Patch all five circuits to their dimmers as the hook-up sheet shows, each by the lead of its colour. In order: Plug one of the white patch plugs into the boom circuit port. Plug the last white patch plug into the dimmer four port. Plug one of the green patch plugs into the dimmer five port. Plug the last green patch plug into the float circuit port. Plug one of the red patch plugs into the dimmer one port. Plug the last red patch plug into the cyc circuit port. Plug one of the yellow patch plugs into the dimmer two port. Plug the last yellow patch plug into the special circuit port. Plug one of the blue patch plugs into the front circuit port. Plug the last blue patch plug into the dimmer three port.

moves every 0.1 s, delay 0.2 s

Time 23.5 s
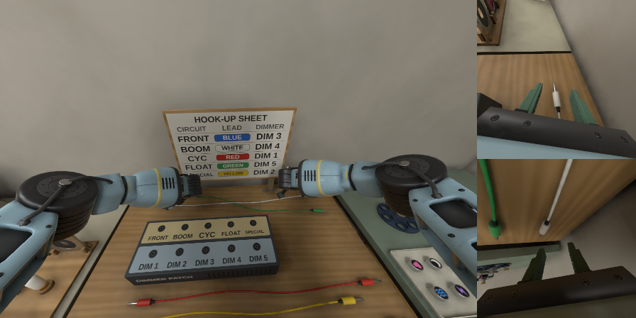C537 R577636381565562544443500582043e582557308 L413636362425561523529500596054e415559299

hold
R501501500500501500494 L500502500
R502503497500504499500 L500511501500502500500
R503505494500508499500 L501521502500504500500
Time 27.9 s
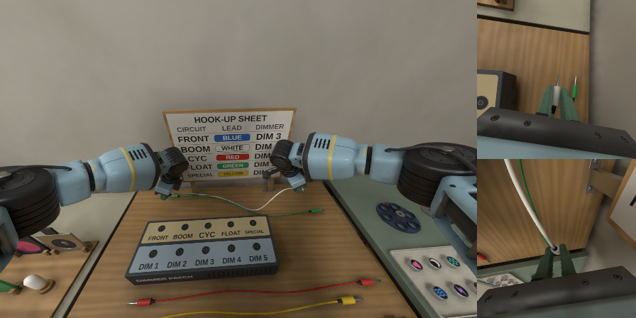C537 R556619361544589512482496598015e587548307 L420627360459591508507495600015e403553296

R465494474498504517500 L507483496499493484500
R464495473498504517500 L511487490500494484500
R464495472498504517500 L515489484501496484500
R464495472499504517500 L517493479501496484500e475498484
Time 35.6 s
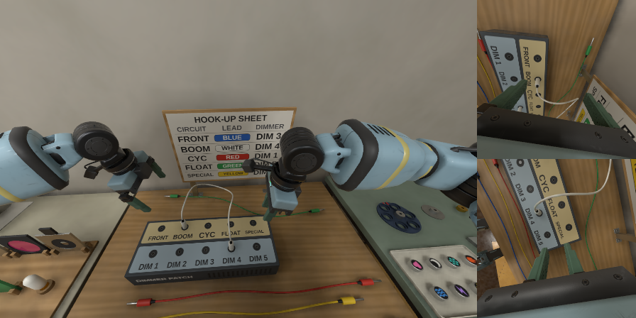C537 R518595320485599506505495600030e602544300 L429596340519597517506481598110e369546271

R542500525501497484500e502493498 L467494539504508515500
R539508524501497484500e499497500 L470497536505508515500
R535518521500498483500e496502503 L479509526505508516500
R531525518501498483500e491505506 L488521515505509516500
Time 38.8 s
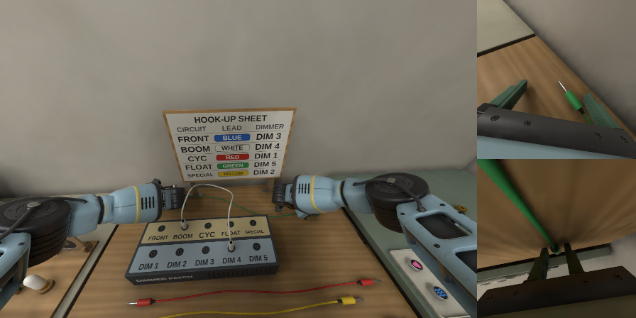C537 R580648356578561512485500599031e580567306 L412648373448567553571500570110e401569292

R499501500500500501469 L503500498499499499460
L505500495499498498460
R499500502500499501500 L506500494499497498460
L506500495498497498460
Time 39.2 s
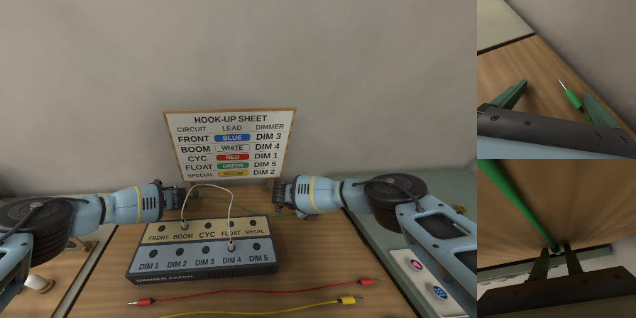C537 R580648356579561511485501599022e580568306 L413648372448567552571500570106e402569292

L506500495498497498460
L505500494498497498460
L505502494498497498473
L505502495499497499500
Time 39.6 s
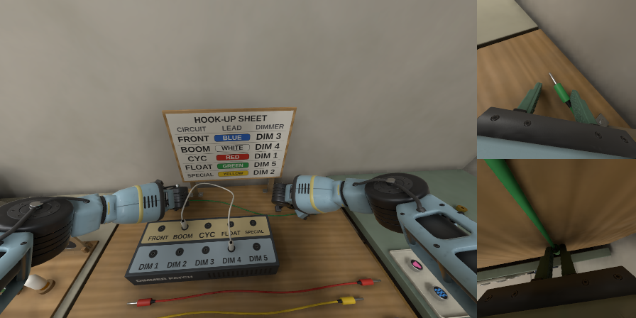C537 R580648356578561512484501599014e580567306 L415648370448570549569500573056e402569292

L503502497
hold
hold
hold
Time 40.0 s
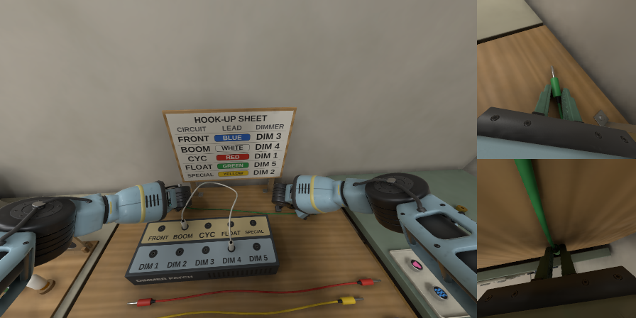C537 R580648356578561512484501599014e581567306 L417648368447571546565500576022e403569293

hold
L502502499499500499500
L501501499499500499479
L501500500
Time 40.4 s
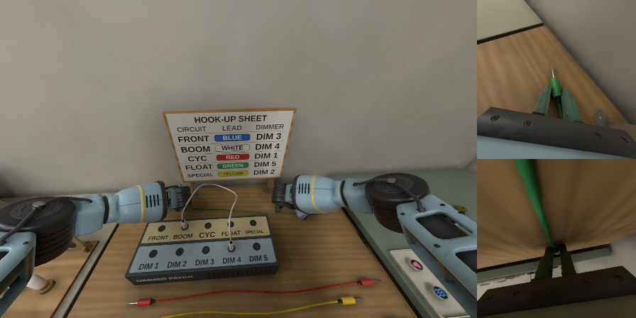C537 R580648356578561512484500599014e581567306 L417648368447571546565500576022e403569293

L500500501
hold
hold
hold
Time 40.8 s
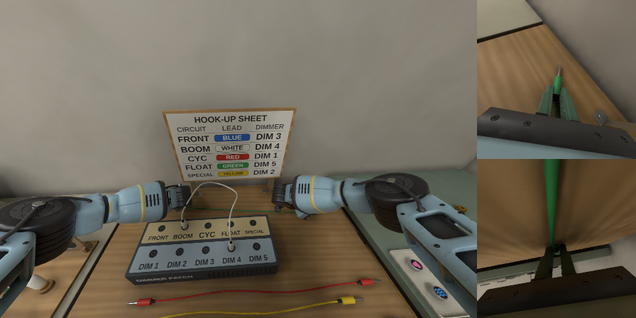C537 R579648356578561512484500599014e580567306 L417648368447572545565500576015e403569293

hold
hold
L497499500500500501510
hold
L498499500
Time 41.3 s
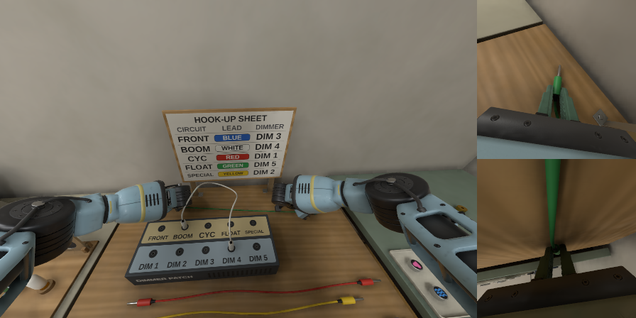C537 R579648356578562512484500599014e581567306 L417648368448572545565500576015e403569293

hold
L500500500
hold
hold
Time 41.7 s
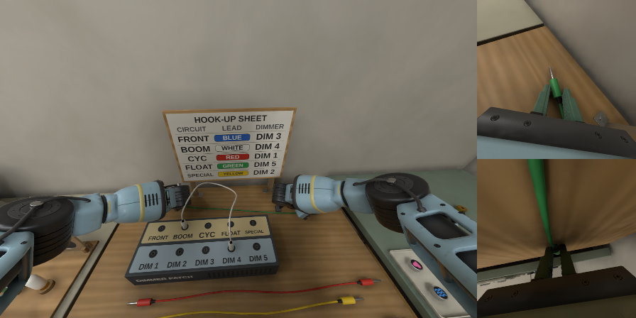C537 R580648356578561512484500599014e581567306 L416648368447572545565501576025e402569293

hold
L498500502
L496501503
L497501502
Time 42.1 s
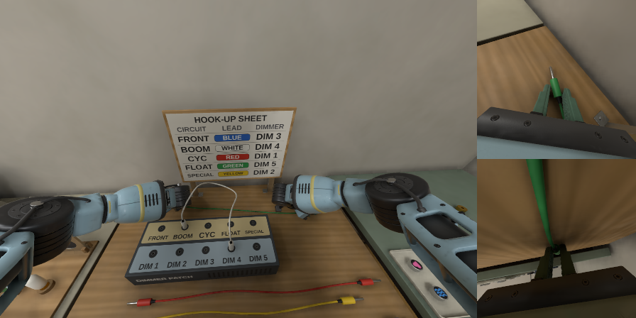C537 R580648356578561512484500599014e581567306 L416648368447572545565501576025e402569293

L499500501
hold
hold
hold
L500500500500500500475
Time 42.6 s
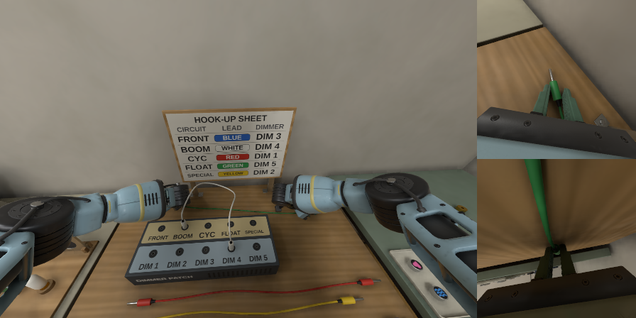C537 R580648356578561512484500599014e581567306 L415648369447572545565501576025e402569293

hold
hold
hold
hold
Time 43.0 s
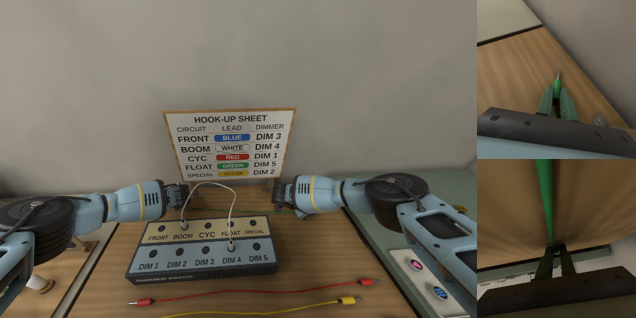C537 R579648356578562512484500599014e580567306 L416648369447572545565500576015e403569293

hold
hold
hold
hold
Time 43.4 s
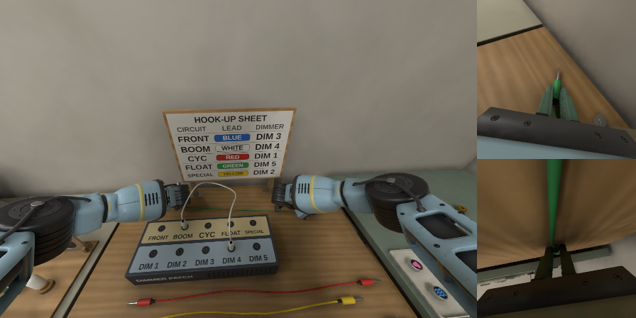C537 R579648356578562512484500599014e580567306 L416648369447572545565500576014e403569293

R499496498500501501500 L500495496500498499500e497494501
R495490495500502502500 L503488492499496497500e495489501
R490481492499504504500 L506479489498493495500e493486501
R486476490498505507500e508481502 L509474487497490493500
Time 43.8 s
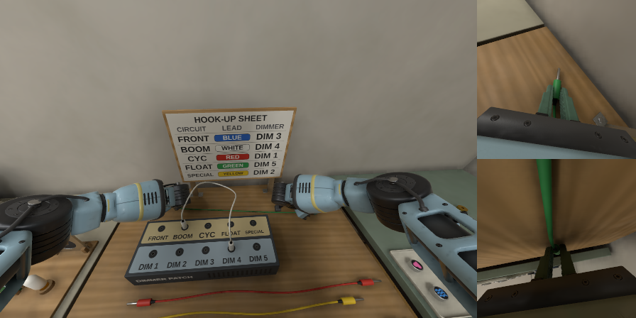C537 R579646355577562512485500599014e581567306 L416646367447573544564500577014e402568293

R485474490498506510500 L509472488496488491500
R486471491497507512500 L508470490496488489500
R487472491496507513500 L507471490495487489500
R487472491497506512500 L507470490495487489500
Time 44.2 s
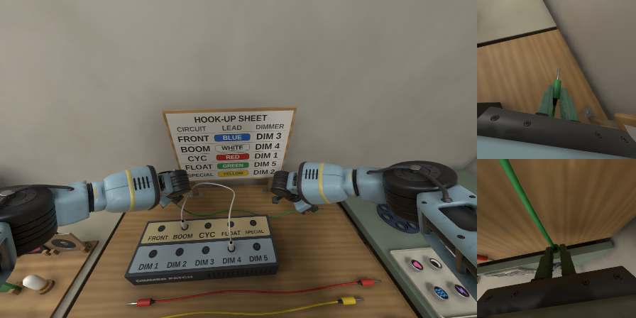C537 R573637352571570506491501600014e585559306 L419636363449579534553497585014e399561293

R487473491497506512500 L507470490495487489500
R486473491497506513500 L507470490495488489500
R484474490497505513500 L508470490495488489500
R483476489497504514500e512487495 L509468490496488488500
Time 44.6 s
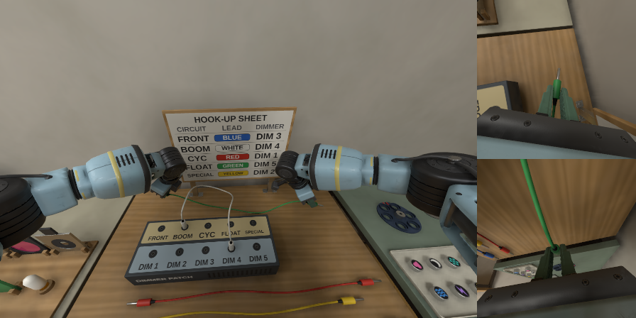C537 R567623348555584495502505600014e592552305 L423621358460590518532496595014e395556292

R481479487498502514500 L513465490495489487500
R479481486498501514500 L516463490495490487500e498484499
R479482486498501514500 L519460491495490486500e498483499
R479482486499500515500 L520459491496491485500e498486499
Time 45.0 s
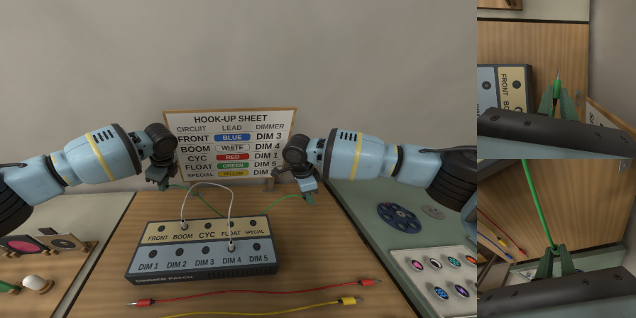C537 R559613342536593490505509599014e598547302 L428606354476597505515498599014e393551291

R479482486499500515500 L521461490496492485500e498489499
R478480486499500515500 L522461490496492485500
R478482485498500514500 L524475489497493485500
R479481486498500514500 L528486490500493484500
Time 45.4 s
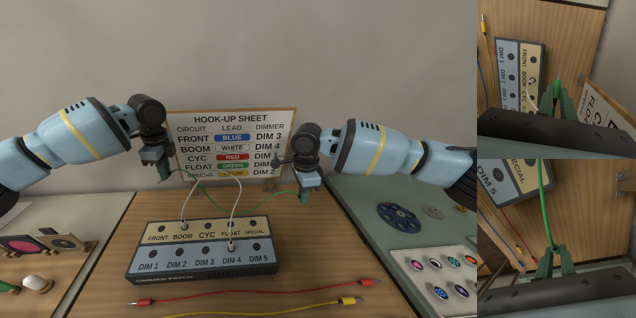C537 R549605337514598488503512599014e603545299 L437588350498600498501503600014e392544290

R478482486498500515500 L530496489502494483500
R478485486499500515500 L531500489503495483500
R478491487501500514500 L531501489503495483500
R478496487502499514500 L531501489503494483500e490513493
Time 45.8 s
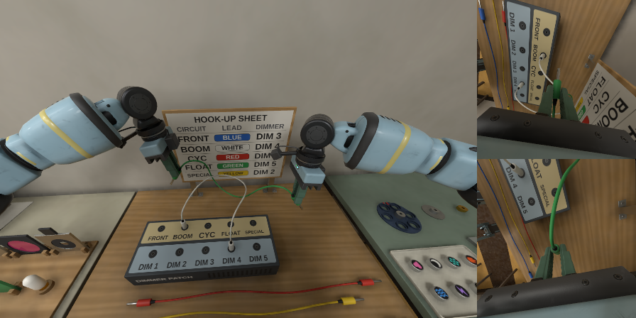C537 R539597330492599486500514599014e608545296 L449583345522598499492503600014e389546289

R478500487502499515500 L531502490503494484500e490513492
R477501488502499515500 L531501490503495483500
R478502488502499514500 L532504489503495483500
R478503488503499514500e508508493 L530508489503495484500
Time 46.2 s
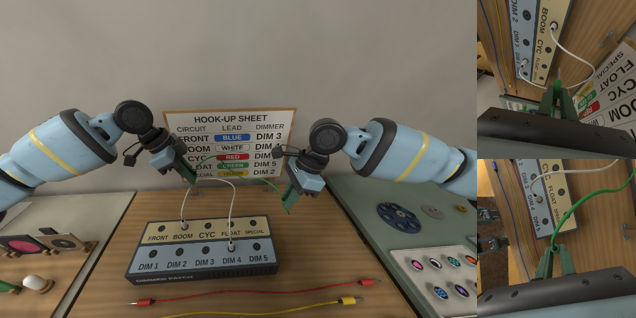C537 R529595325471595489497511599014e612548293 L463583340545589507483501599015e385552286

R478507487503500515500 L526522490503495487500
R478513486503500515500 L523536491503496489500
R481523486503500513500 L520544492503497491500
R484530487503500510500 L517545492503497493500e499527490
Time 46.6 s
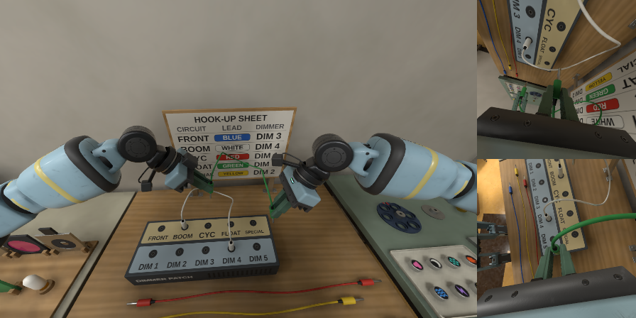C537 R519598319451587492494505600014e615553290 L476590335563577514476501597015e382562282

R488531489502500507500 L514540493502498496500
R491528492501500504500 L511533495501499498500
R495522496 L509526496
R497515497 L506519497
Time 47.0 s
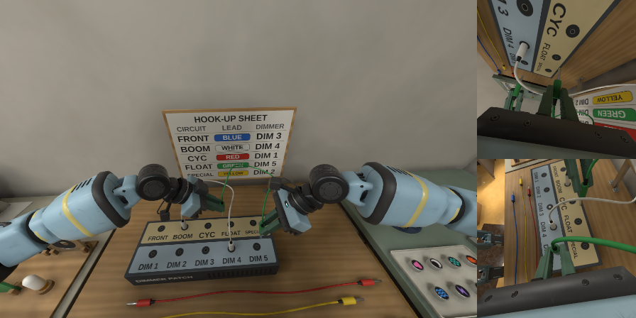C537 R513610313440580495493501600014e617561287 L483609332569570519473500596015e382574278

R498508498 L503510499
hold
hold
hold
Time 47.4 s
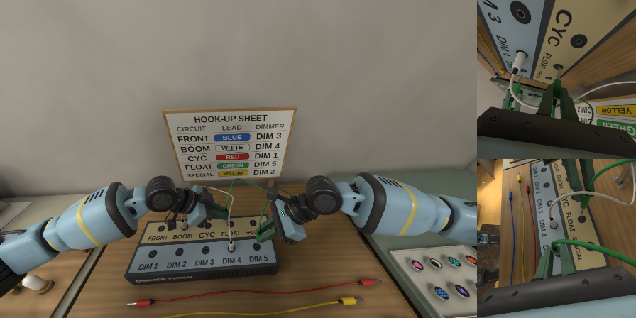C537 R511616312439579496493500600014e616565286 L485615331569570519473500596015e384578277

hold
hold
hold
hold
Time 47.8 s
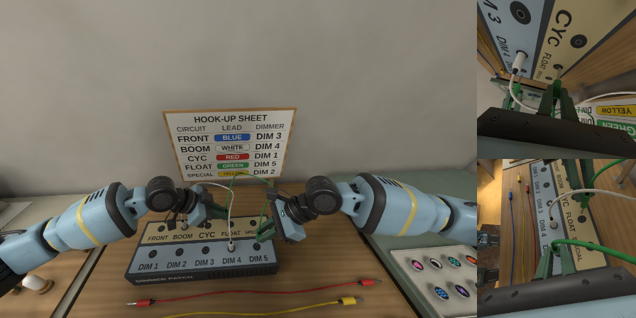C537 R511616312439579496493500600014e616565286 L485616331569570519473500596015e384578277

hold
R499501500 L507499500
R499502499 L512499501
R500504499 L509503501
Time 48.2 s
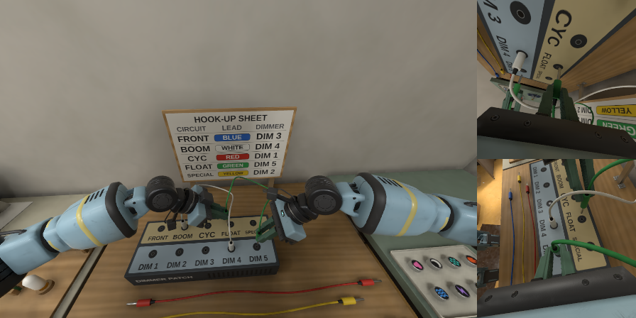C537 R511616312439579496493500600014e616565286 L485615331569570520473500596015e384578277

R500506500 L504506500
R499507500 L500507499
R499507500 L499507500
R500508500 L499508501
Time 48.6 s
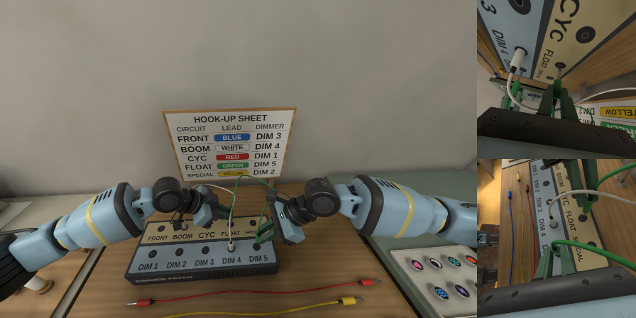C537 R511618312439579496493501600014e616566286 L489617331569570519473500596015e386579279

R501507500e500500499 L500507500
R501505500e500498500 L500505500
hold
hold
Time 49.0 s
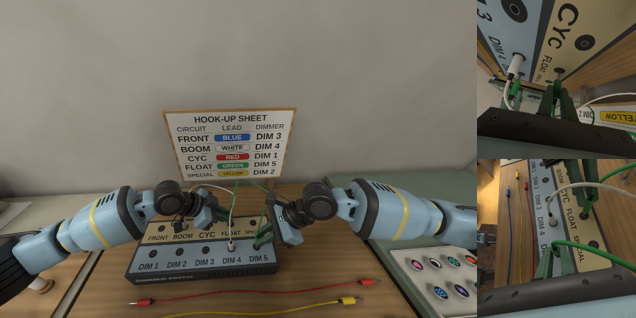C537 R511621312439579495493501600014e615568286 L489620331569570519473500596015e387581279

hold
hold
hold
hold
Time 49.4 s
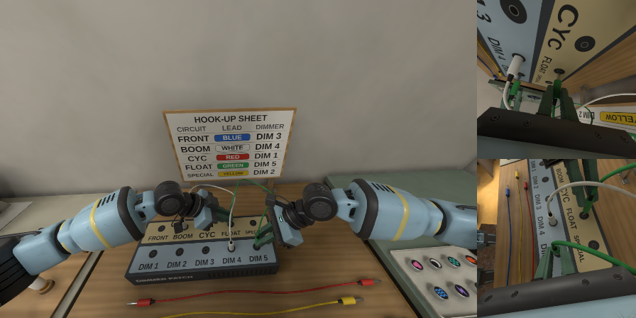C537 R511621312439579496493501600014e616567286 L489620331569570519473500596015e387581278

R500507501 L500507501
R500514501 L500515501
R500517501 L500518501501499500500
R500517501500500500500 L500518501
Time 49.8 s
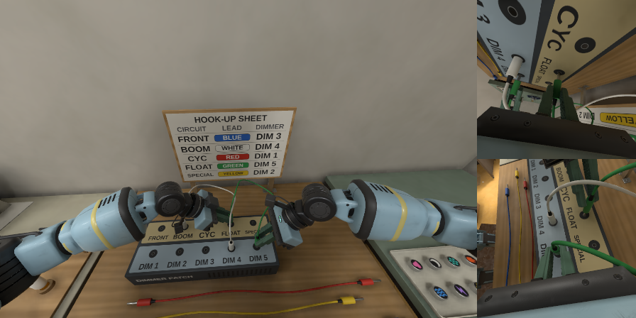C537 R511623312439579495493501600014e615568287 L489622332569570519473500596015e387582279

R500519501 L500520501
R500517501 L500517502
R500512501
L500512502499500502500
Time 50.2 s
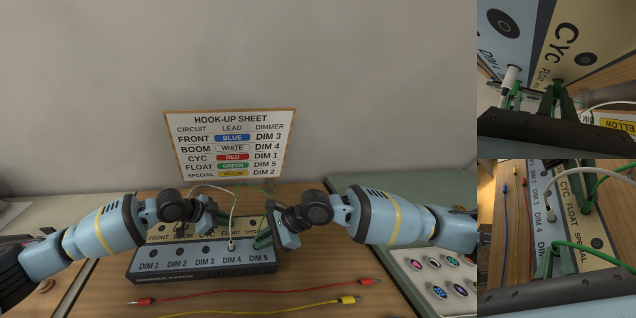C537 R511627313438578495493500600014e615570286 L489626332570568521472499596015e387585277

hold
hold
hold
R500505501 L500505501
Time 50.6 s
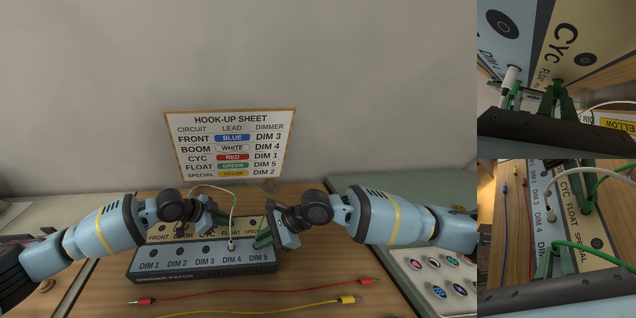C536 R511627313438578496493500600014e615570287 L489626332570568520472500596015e387585278

R500500501 L500499501
R500498501 L500497501
hold
hold
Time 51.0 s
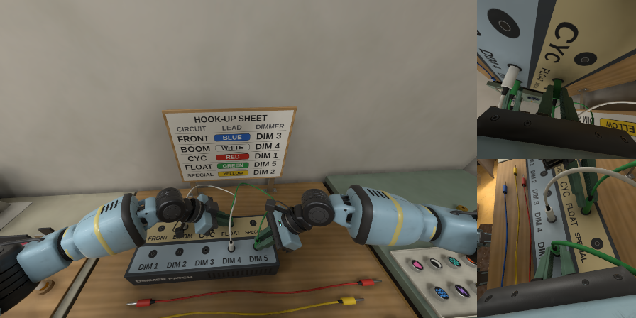C537 R511626312438579495493501600014e615570285 L489626331569569520472500596015e387584277

hold
R500499501501500500517 L500499501501500500517
R501500501 L500500500
R501502500 L499502498
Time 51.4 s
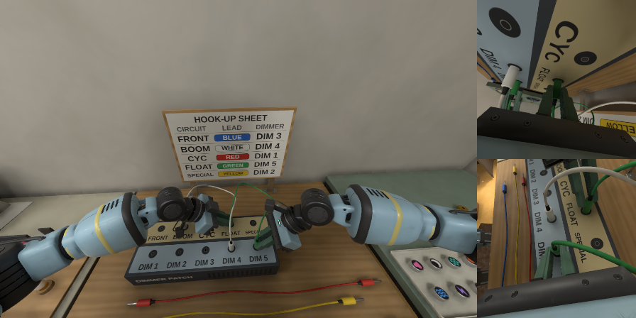C537 R511626312439579495493501600015e615570286 L489626331569570520472500596015e387584277

hold
hold
R501499499 L499500499
R506491499500500499500 L495494498500500501500e495492501
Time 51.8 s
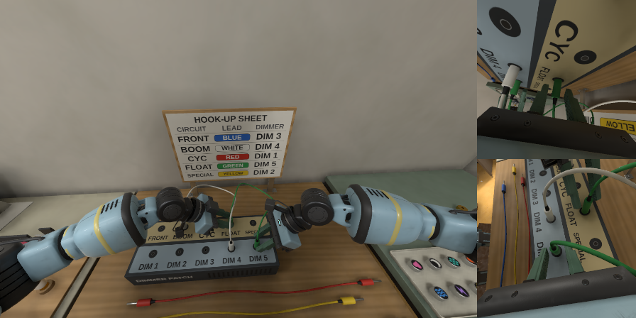C537 R511626312439579496493500600031e615570286 L489625331569570520472499596032e387584277

R511481500500500497500 L490485497500501502500
R513469501500500493500 L486475495500502505500
R514461501500500488500e501472507 L484467495500503509500
R514458501501500485500e495467512 L486463496501504512500
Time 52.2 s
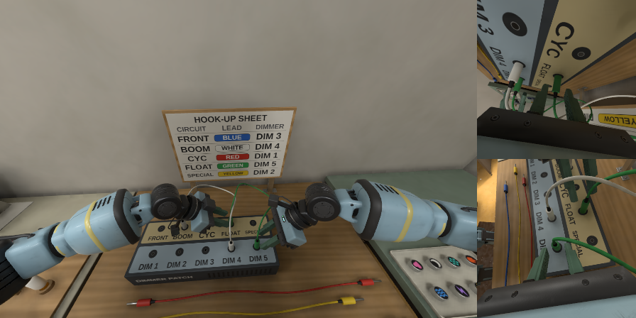C537 R514620312442581496493500600031e617567285 L485621330567571520473499596032e385581277

R516461502501500483500 L489463497501504514500
R528474507501500482500 L486469496501504515500
R541485512501499483500 L480474496501505515500
R549494514501500485500 L470484494501505515500
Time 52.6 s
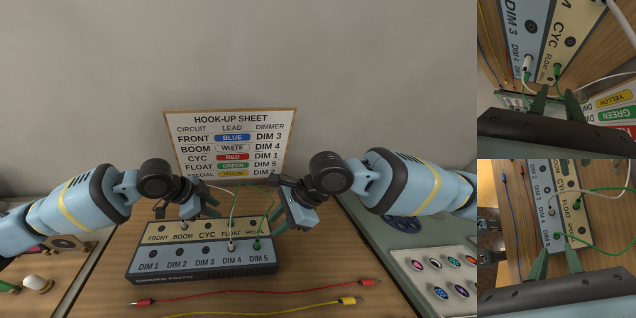C537 R522603313462592498493500600031e616554289 L479604328554582518479493598032e383569281

R552498515501500486500 L461491494501505514500
R553500516501500486500e512491487 L456495494501505514500
R552500517501500486500e512491487 L456495494501505515500
R553500516501500486500e510494488 L456496493501504515500
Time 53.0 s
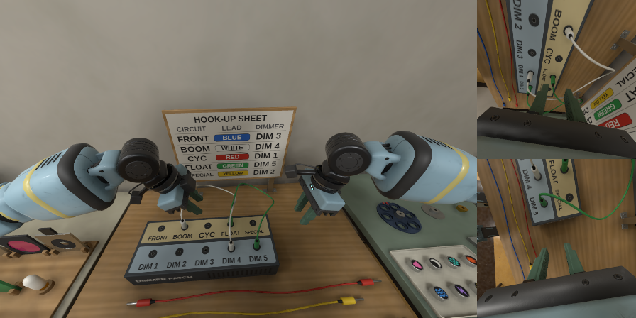C537 R540600319481598499493500600031e620549285 L467598326538591516487488598032e379559281

R553500516501500486500e510496488 L456496493501504515500
R553499516502500486500e509496489 L455495494501505515500
R552499516502500486500 L455495494501505515500
R549499515501500487500 L458495494501504514500e488489486
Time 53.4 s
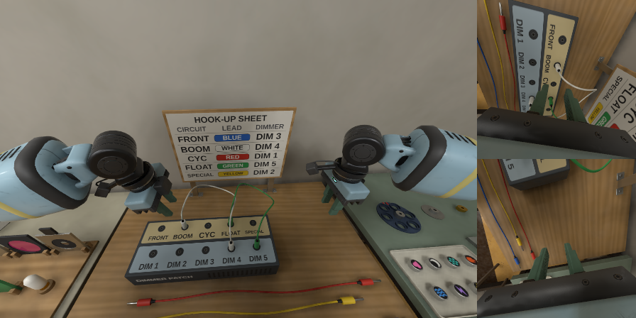C537 R567600327504600500493500600031e625546280 L445596323516597516499484599032e373553275

R545498514501500488500 L462494495501503513500e489489486
R537499511501500490500 L469496496501503511500e491493488
R528500508501500493500 L477498497501503508500
R515500505500500496500 L487499498500501504500
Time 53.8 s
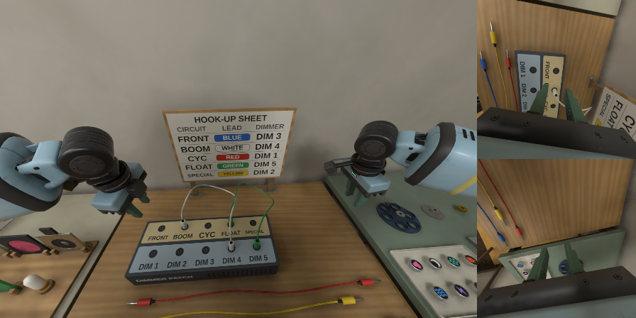C537 R588599333522597501493500600031e628545276 L427593321497598517508483598032e367548268

R505500502500500498500
R500500501
hold
hold
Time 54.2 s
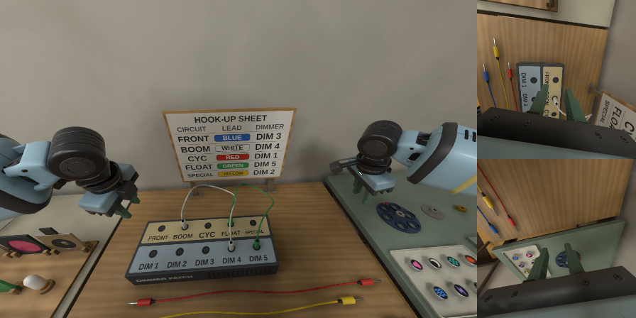C537 R594599334527596502493500600031e628545275 L422593320492598518511483598032e365548266

hold
B496500500
B486500500
B472500500
L500498496 B458500500
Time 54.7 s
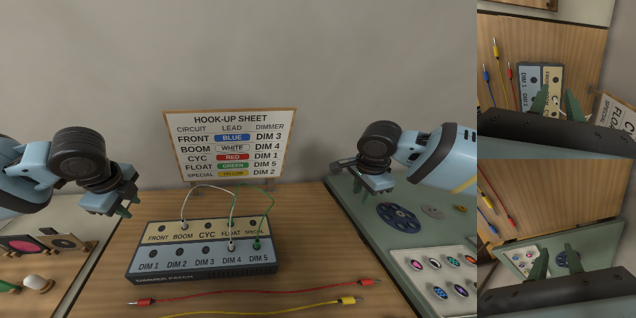C537 R593599334528596502493500600031e628545274 L423593320492598518511483598032e365547265

B448500500
B443500500
B442500500
B446500500
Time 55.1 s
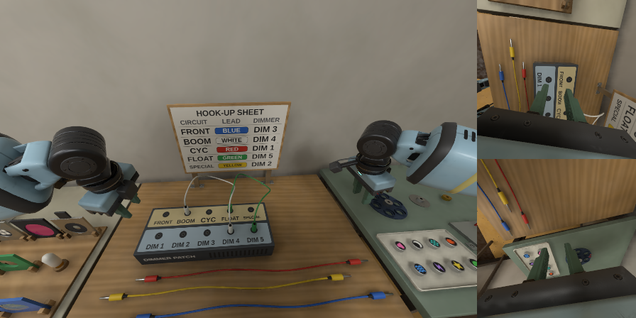C537 R593599334528596502493500600031e628545275 L423593320492598518511483598032e365547266

B453500500
B464500500
B478500500
hold
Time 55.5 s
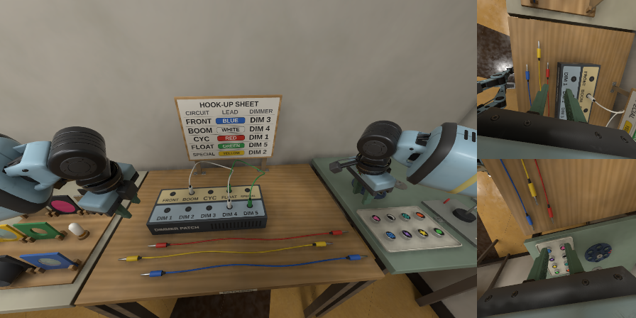C537 R593599335528596502493500600031e628545276 L423593320492598518511483598032e365548267

hold
hold
hold
hold
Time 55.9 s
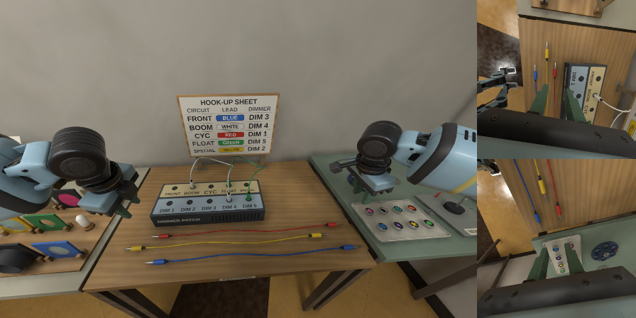C537 R593599334528596502493500600031e628545275 L423593320492598518511483598032e365548266

hold
hold
hold
hold
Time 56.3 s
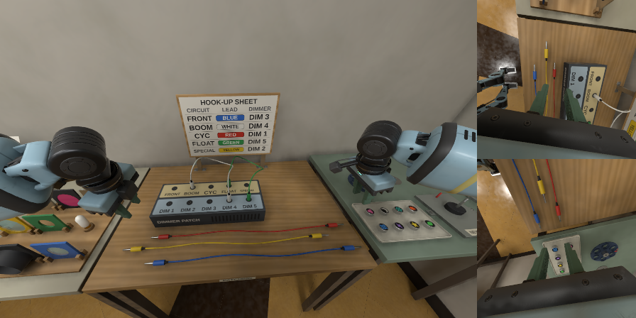C537 R593599334528596502493500600031e628545275 L423593320492598518511483598032e365548266

hold
R499505501500500497500 L501505501500501504506
R498512503501500494500 L501510503501502508500
R497519505501500492500 L502516506501504511500
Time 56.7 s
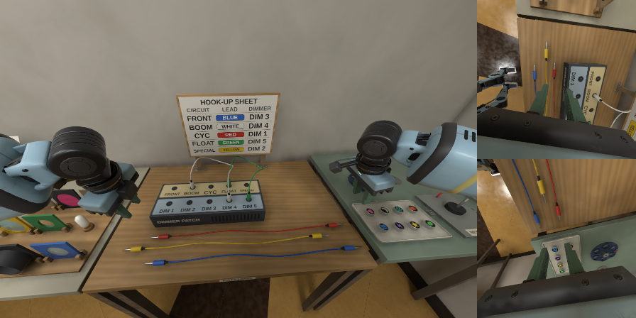C537 R593599334528596502493500600031e628545275 L423593320492598518511483598032e365548266

R497523506501500489500 L502520507501505514500
R497524506501500488500 L502522507502505516500
R496525506501500488500 L503521507502505517500
R495525506501500488500 L503521507502505517500
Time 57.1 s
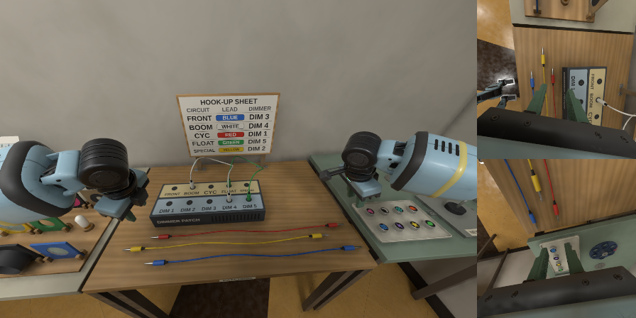C537 R592607336539592503493500600031e624547280 L423599322477595520519484597038e370549272

R496525506501500487500 L503522507501505516500e523501521
R496525506501500487500 L503523506501505516500e526496522
R496525506501500488500 L503525507502505517500e528495522
R498525505501500488500 L502533506502505517500e530503521
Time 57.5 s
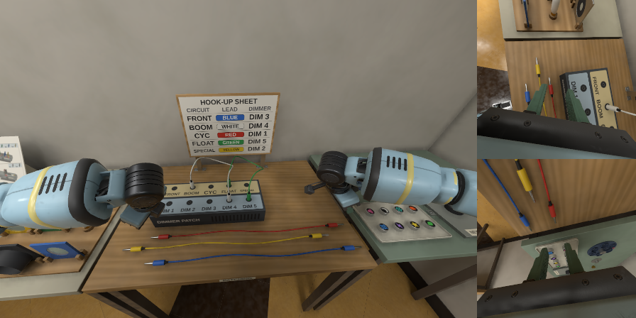C537 R591618339556583504493500600031e617553288 L425609325456586525530488595038e379552281

R498525504501500488500 L501539504501505516500e530514518
R498523503501500489500 L501539502501504513500e526521514
R499518502501500491500 L501534502501503511500
R500513501501500493500 L501525501501503509500
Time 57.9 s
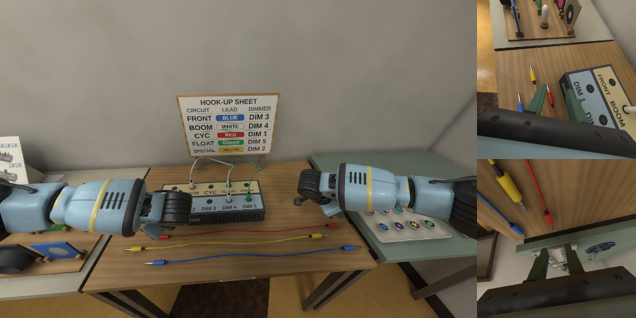C537 R589629341571571505493500600031e607559296 L425624328437572531539495592038e392554290

R499510501501499495500 L501517501501502506500
L500509501
R500502500 L500504500
hold
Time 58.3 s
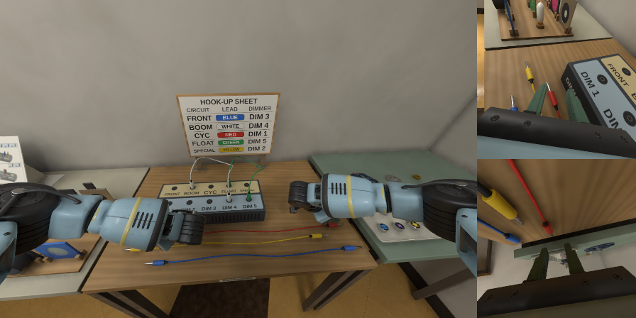C537 R589635342578562506493500600031e601564298 L426635328429562534544500590038e400561293

hold
R503507495499500500500 L500506501497505495506
R506513491e502503498 L500513503494510491500
R505515493 L500515503493511489500
